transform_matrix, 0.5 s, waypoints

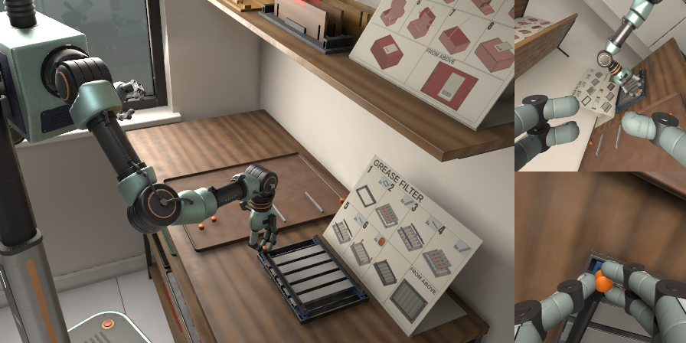R 405 -492 48, 5 -4 -100, 99 9 5, 4, tips 0 -11 145, 12 9 147, -12 11 147. L 354 46 324, 5 -100 -1, -63 -2 -78, 33, tips 0 26 129, 12 -24 130, -12 -24 130. Base. Camera -358 -1225 974, 60 60 -53, 72 -69 2
right matrix: -0.088 0.995 0.052 0.405 0.995 0.090 -0.038 -0.492 -0.042 0.049 -0.998 0.048; gripper: 0.004; thumb: 0.000 -0.011 0.145; index: 0.012 0.009 0.147; middle: -0.012 0.011 0.147
left matrix: -0.778 -0.626 0.054 0.354 -0.051 -0.022 -0.998 0.046 0.626 -0.779 -0.014 0.324; gripper: 0.033; thumb: 0.000 0.026 0.129; index: 0.012 -0.024 0.130; middle: -0.012 -0.024 0.130
base: 0.000 0.000 0.000

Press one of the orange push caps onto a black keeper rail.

right matrix: -0.088 0.995 0.052 0.404 0.995 0.090 -0.037 -0.491 -0.042 0.048 -0.998 0.040; gripper: 0.000; thumb: 0.000 -0.002 0.141; index: 0.012 0.002 0.144; middle: -0.012 0.001 0.143
left matrix: -0.778 -0.626 0.054 0.354 -0.051 -0.023 -0.998 0.047 0.627 -0.779 -0.014 0.324
